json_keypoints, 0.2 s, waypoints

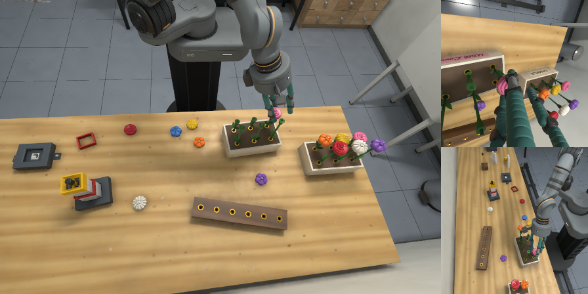R 403 246 163, 12 43 -90, -72 66 22, 48. Base. Camera 764 -32 730, -40 12 -91, 10 99 9
{"arm": {"points": [388.6, 195.0, 271.0, 427.2, 223.9, 155.9, 377.9, 268.7, 170.9]}, "base": [0.0, 0.0, 0.000]}

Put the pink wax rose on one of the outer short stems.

{"arm": {"points": [389.5, 193.9, 266.0, 426.6, 224.1, 151.3, 380.2, 266.2, 165.4]}}
